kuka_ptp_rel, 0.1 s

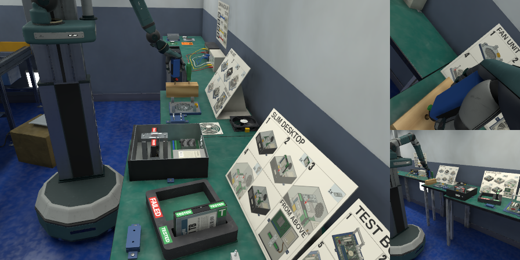R joints -94 62 95 -17 0, -2 614 151, 0 6 -100, -8 100 6, 52, tips 15 12 124, 21 83 125, 4 75 125. Torso joints 857. Base. Camera 1652 249 661, -85 25 -47, 27 96 2

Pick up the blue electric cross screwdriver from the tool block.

GRIP(15.0)
SET_thumb({thumb_x 1.0, thumb_y 16.2, thumb_z -5.0})
SET_index({index_x -1.0, index_y -10.1, index_z -2.0})
SET_middle({middle_x 0.0, middle_y -5.1, middle_z -1.9})
